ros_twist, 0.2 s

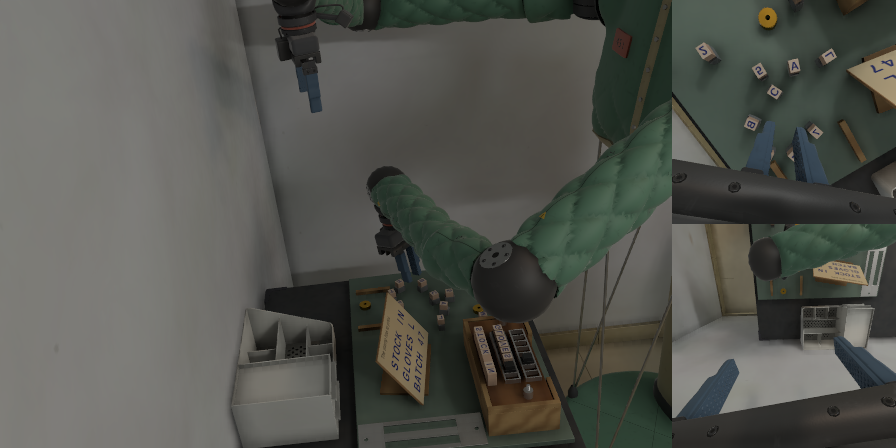R 746 -133 528, 0 0 -100, 0 100 0, 110. L 590 -105 91, -12 18 -98, 83 56 0, 22. Camera 904 1076 961, -12 -85 -51, -97 21 -13

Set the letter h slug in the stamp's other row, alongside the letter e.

right_twist: {linear: {x: 0.000, y: 0.000, z: 0.000}, angular: {x: 0.00, y: 0.00, z: 0.00}}
right_gripper: {position: 0.110}
left_twist: {linear: {x: 0.060, y: -0.166, z: -0.065}, angular: {x: 0.05, y: 0.00, z: -0.73}}
left_gripper: {position: 0.022}
